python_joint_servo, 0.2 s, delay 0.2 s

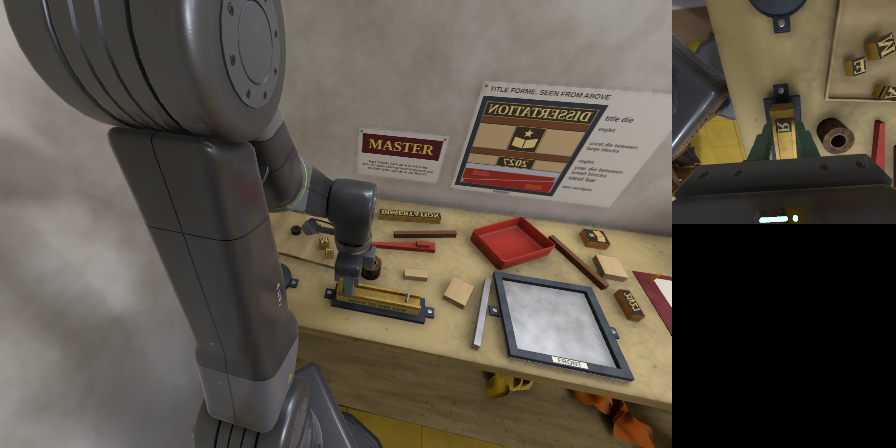R joints 42 16 117 0 47 -92, 239 -250 58, 0 0 -100, 76 -65 0, 32. Torso joints 378. Camera -96 -39 604, 65 -34 -68, -46 -89 0
arm.servo_j([0.734, 0.283, 2.044, 0.000, 0.817, -1.602])
arm.gripper.move(0.032)
torso.move(0.378)

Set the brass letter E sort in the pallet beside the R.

arm.servo_j([0.729, 0.250, 2.016, 0.001, 0.878, -1.554])
